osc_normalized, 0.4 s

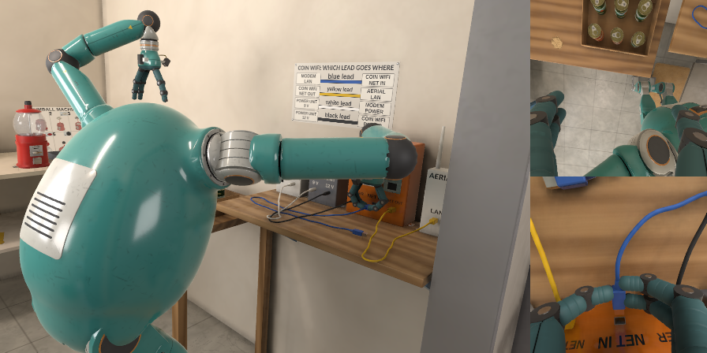R 558 -346 862, 15 3 -99, 9 99 5, 7, tips 0 -13 130, 12 8 129, -12 12 131. L 276 333 1167, 0 0 -100, 0 -100 0, 126, tips 0 75 145, 12 -74 147, -12 -74 147. Base. Camera -534 -771 1209, 78 59 -22, 61 -79 4

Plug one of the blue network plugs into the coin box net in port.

[0.052, -0.011, 0.020, -0.042, 0.011, -0.001, 1.00, 0.000, 0.000, 0.000, 0.000, 0.000, 0.000, 0.000, 0.000, 0.000, 0.000, 0.000, 0.000, 0.000, 0.000, 0.000, -1.00, 0.000, 0.000, 0.000, 0.000, 0.000, 0.000, 0.000, 0.000, 0.000, 0.000, 0.000, 0.000]
